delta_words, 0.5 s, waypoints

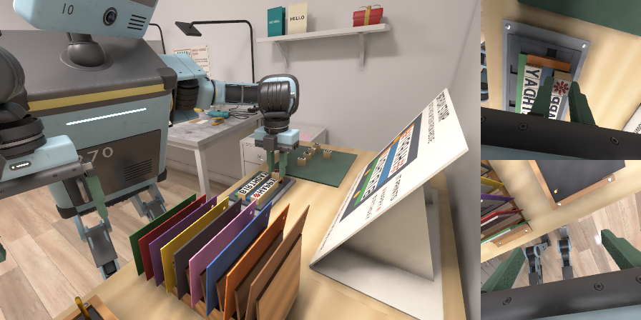R -278 205 259, -1 100 0, -74 0 -67, 110. L 84 306 588, 1 100 0, 82 -1 -58, 23. Base. Camera 366, -3 41 91, 100 7 0

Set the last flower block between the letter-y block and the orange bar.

L left 2 down 17 away 3 tipaway 0 close 6
